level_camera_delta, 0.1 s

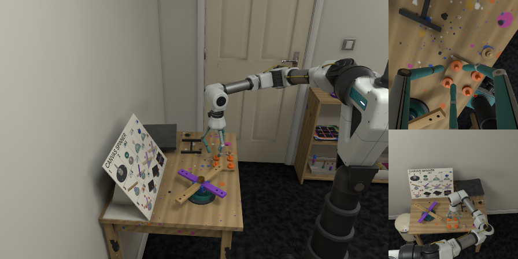R 106 831 1220, 0 100 0, 99 0 -14, 50, tips 0 -31 199, 28 15 199, -27 16 199. Base. Camera 900, 0 50 87, 100 0 0

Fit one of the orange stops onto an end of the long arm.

R503509510500499500500t500500500i500500500m500500500 B500500500
